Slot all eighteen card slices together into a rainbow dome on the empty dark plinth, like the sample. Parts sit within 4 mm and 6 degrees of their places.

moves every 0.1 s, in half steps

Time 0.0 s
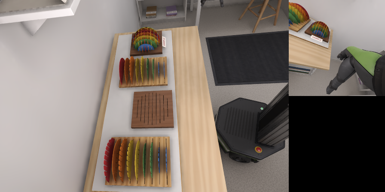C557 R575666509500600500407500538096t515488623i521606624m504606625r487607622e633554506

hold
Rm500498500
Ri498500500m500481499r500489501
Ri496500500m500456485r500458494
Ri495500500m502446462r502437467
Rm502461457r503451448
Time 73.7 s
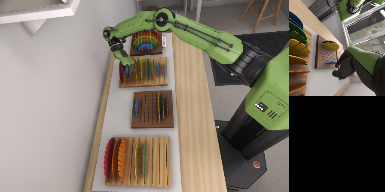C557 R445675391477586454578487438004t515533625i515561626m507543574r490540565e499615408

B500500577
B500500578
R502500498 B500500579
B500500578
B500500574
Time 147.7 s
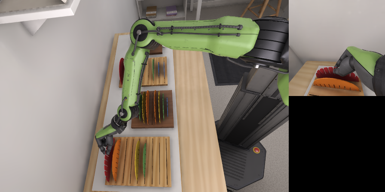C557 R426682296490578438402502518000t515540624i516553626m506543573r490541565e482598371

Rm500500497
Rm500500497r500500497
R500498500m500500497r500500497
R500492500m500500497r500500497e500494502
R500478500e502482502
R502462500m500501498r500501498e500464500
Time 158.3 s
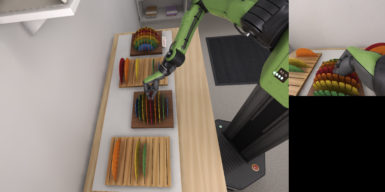C557 R476682360487577438402499519000t515540625i516554626m506544567r490542559e544616442

Rt500497499i500503499
R500494500502502498500t500495500i500504500
R502486500506502498500t500493501i499505500m500499503r500499503
R502478498508504498500t500492501m500498504r500499505
R500474498510506498500m500499504r500499505
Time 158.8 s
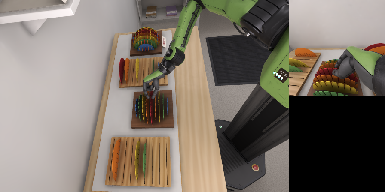C557 R476680361488579440402501521003t515534624i516560625m506543569r490541562e539610442

R498468504520506503500m500499503r500500504
R495466514534502509500t500501500m500500502
R493478530546494512500m500500502
R494498544555488514500r500500501
R494514558558484510500m500501502
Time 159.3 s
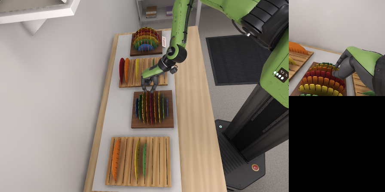C557 R474675366482592465403488519004t515532625i516561625m507543573r490541565e529597439

R496526566558482506500
R496532566552482500500
R498534560544484496500
R500530546530486495500
R501522530518490495500
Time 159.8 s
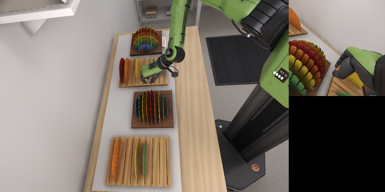C557 R473682384482598507402482496005t515533624i515561625m507544574r490540566e527595438

R503512516508496498500
hold
hold
hold
hold
B500500499
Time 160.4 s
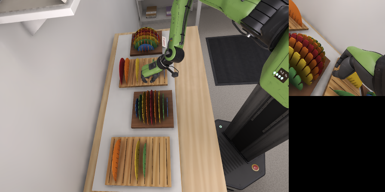C557 R473685387483598512402484492005t515533624i515561625m507544574r490540566e527595438

B500500490
B500500473
B500500454
R504500502500500500500 B500500442
B500500437
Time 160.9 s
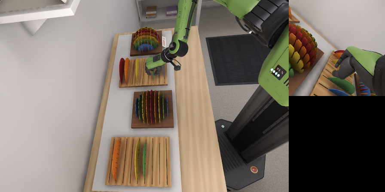C557 R480685402484598514401484504005t515533624i515561625m507544574r490540566e540595447

R502500502 B500500438
B500500446
R498498498 B500500460
B500500479
hold
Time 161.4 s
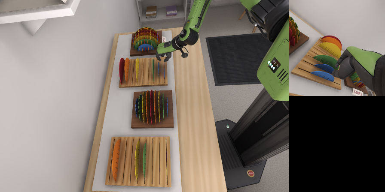C557 R494685423487598516404484521005t515533624i515561625m507544574r490540566e560595456

hold
hold
hold
hold
R502514502496498496500
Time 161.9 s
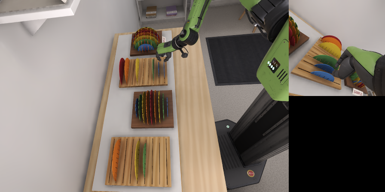C557 R494685423487598516404484521005t515533624i515561625m507544574r490540566e560595456

R504530506490496494500
R506536506486494493500
R506532508486494493500
R502524506490496494500
R500518504492496494500
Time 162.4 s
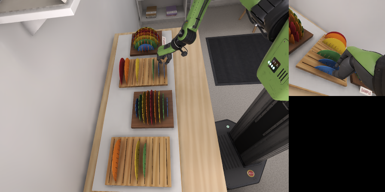C557 R495692424492599506402491518005t515533624i515561625m507544574r490540566e560596456

R500516502492496496500
R500512500492496498500
hold
R500502500498498500500
hold
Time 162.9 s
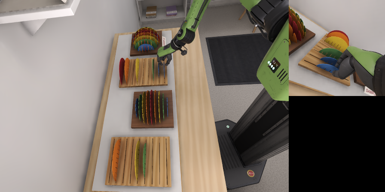C557 R495695424494600500401494515005t515533624i515561625m507544574r490540566e561596457

Rt500505500i501496500
hold
Rt500505500i501496500
Rt500505500i500496500
Rt500505500i500496500
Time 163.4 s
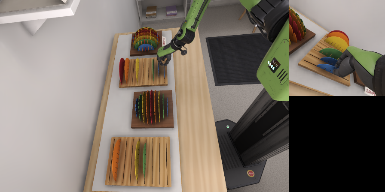C557 R495695424494600500401494515000t515538625i516556625m507544574r490540566e561596457

Rt500505500i500495500
Rt500503499i500498499
Rt500506497i501494497m500500498r500500498
Rm500500497r500500497
Rt500507498i501493498m500500497
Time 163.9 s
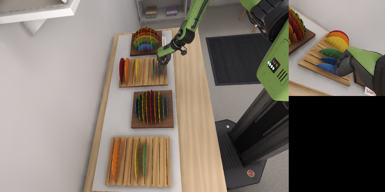C557 R495695424494600500401494515000t515541624i516554625m507544573r490541564e561596457

Rm500500497r500500497
R500494500m500500497r500500497
R500484500e498482500
R500468500t501506498m500500497r500501498e498466500
R500454500e494454498
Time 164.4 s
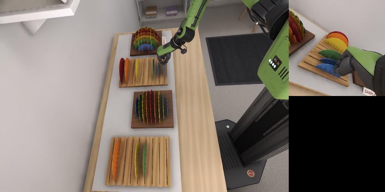C557 R495692424494600500401494515000t515541624i516554626m507544568r490541560e560593456

R502442500e490446498
R502444500e492448498
R502448500e496452500
R504450502e500456500
R504454502e502458500
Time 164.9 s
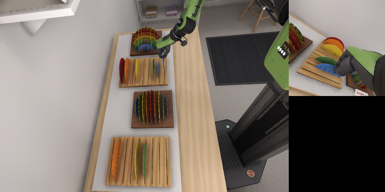C557 R495679424494600501401494516000t515541624i516554626m507544567r490542560e559579456

R504464502e512466502
R502480502e510482502
hold
hold
hold
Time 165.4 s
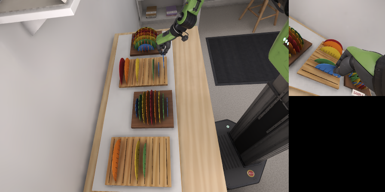C557 R495673424494600500401494515000t515541624i516554626m507544567r490542560e561574457

hold
hold
B500500508
B500500524
B500500543
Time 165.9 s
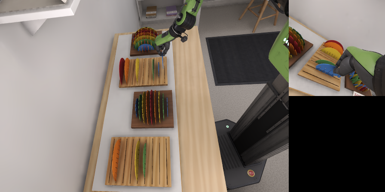C557 R493673421494600499401494512000t515541624i516554626m507544567r490542560e557574455

R496498496 B500500555
B500500559
B500500554
B500500541
R504500502 B500500522
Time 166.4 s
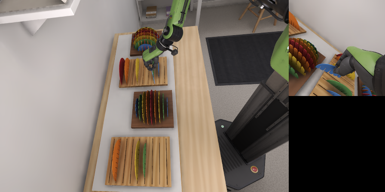C557 R479673399494600499400494494000t515541624i516554626m507544567r490542560e535574443

hold
hold
R500500502
hold
hold
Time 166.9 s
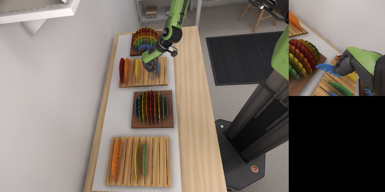C557 R478673397494600498400494492000t515541624i516554626m507544567r490542560e534574443

hold
R498498494500492500500
R494496488500484498500
R487494480500472498500
R483492475500462498500
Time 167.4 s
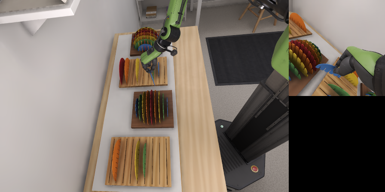C557 R476673394496600498402495481000t515541624i516554626m507544567r490542560e532573442

R483488471500454498500
R485484471500452498500
R489482470500452498500
R491480472498452498500
R493478474498452500500
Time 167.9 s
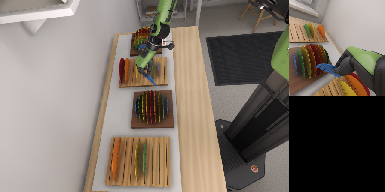C557 R473669386499600496419497441000t515541624i516554626m507544567r490542560e525566438

R495476476498450500500
R497474478498450500500
R499472480498452500500
R501468480496452500500
R503466482496452500500
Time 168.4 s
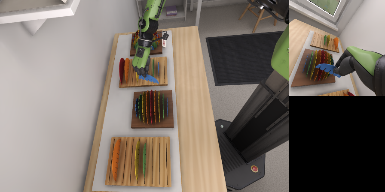C557 R472661381500600494454495411000t515541624i516554626m507544567r490542560e519559432

R503468486496456500500
R506470488496462500500
R504476492496472500500
R502484496498482500500
R502492498498490500500
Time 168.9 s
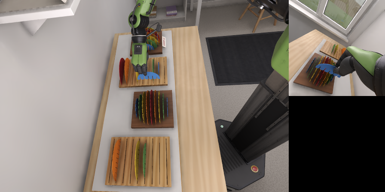C557 R473655378502600492483492402000t515541624i516554626m507544567r490542560e515554428

hold
hold
R502500500
hold
R502502498
Rt502506499m500500499r500500499
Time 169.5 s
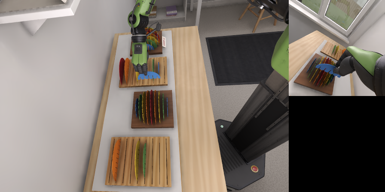C557 R473654378502600491485491402000t515541624i516554626m507544567r490542560e515554428

hold
hold
hold
R500502500
R500512500e500512500
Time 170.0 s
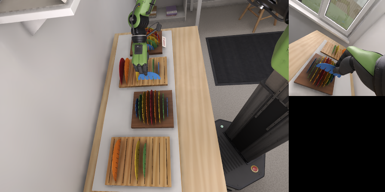C557 R474655378502600491485491402000t516541625i516554626m507544566r490541559e515554428

R500526500e500526500
R500538500e500538500
R498550498e500544500
R498556498e500546500
R498554498e500546500
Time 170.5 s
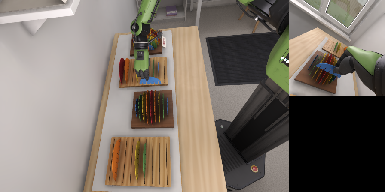C557 R474665378501600492484492402000t516541625i516554626m507544566r490541559e515564428

R498550498e500546500
R498546498e500544500
R498548498e500544500
R498548498e500544500
R498548496e500544500
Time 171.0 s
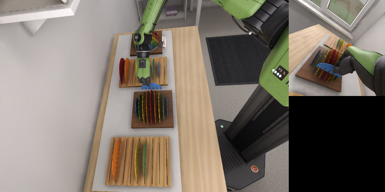C557 R474678378501600492485492402000t516541625i516554626m507544566r490541559e515577428

R496546496e500544500
R496546498e500544500
R498542498e500544500
R498530498e500536500
R498516498e500520500
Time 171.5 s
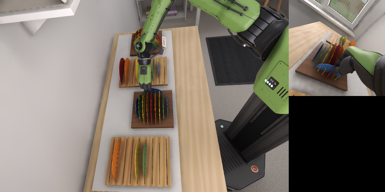C557 R474689378502600491485491402000t516541625i516554626m507544566r490541559e515588428

hold
hold
R502502500t500506498i501494498
R502504500502502502500t500503499i500497499
Rt500499500i500501500
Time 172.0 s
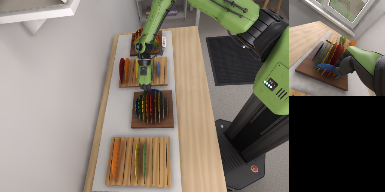C557 R474690378501600492484492402000t515541625i516554626m507544566r490541559e515589428

R500496500498500498500t501498500i500502500
R498484502494496494500t501497500i500503500
R496474508490494490500t500496500i499504500
R499476514492494490500t499493500i499506500m500500502r500499502
R501486518494494492500i499504500m500501504r500499505
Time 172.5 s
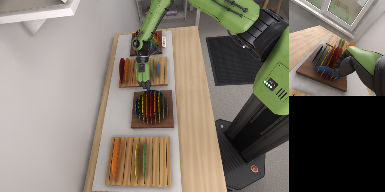C557 R473686379506599487486488402000t516537625i516558626m507544566r490541559e515589428

R501498514498498498500i500502500r500499505
R502510506t500499499m499501503r500500504
R502516502504502504500r500500503
R502518500506504506500m500500502
R502512498
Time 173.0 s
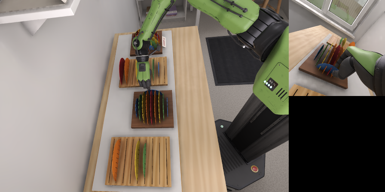C557 R473688381506599487487488402005t515532624i516561626m506545571r490540566e515590429

R502502498500500500500m500500502
R498492500498498496500
R496480500494498494500m500499501
R492462494492500492500m500499501
R484452487494506490500
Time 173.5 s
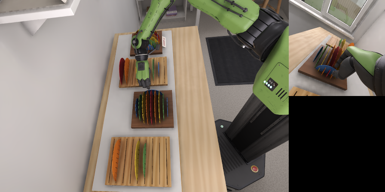C557 R473684381509598484487485402005t515532624i516561626m506544574r490540566e516589429

R467460471502528492500
R452476456508550496500
R450490454510560502500
R457498462508562508500
R467504471507560514500
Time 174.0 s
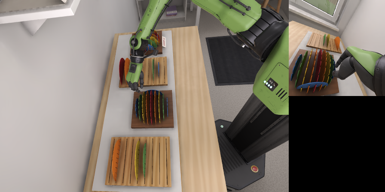C557 R463678372506599486452491413005t515532624i516561626m506544574r490540566e515584427

R479506479505556516500
R490504488505552518500
R498502496505550520500
R506500506503550518500
R513498516503550516500
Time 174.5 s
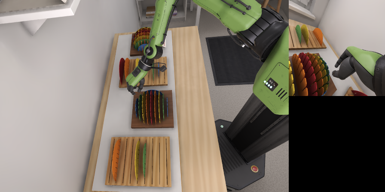C557 R459679369484598493416482449005t515532624i516561626m506544574r490540566e517585429

R517504527500550512500
R519510533498548508500
R517516531498538504500
R511518524500524500500
R504514512500512498500
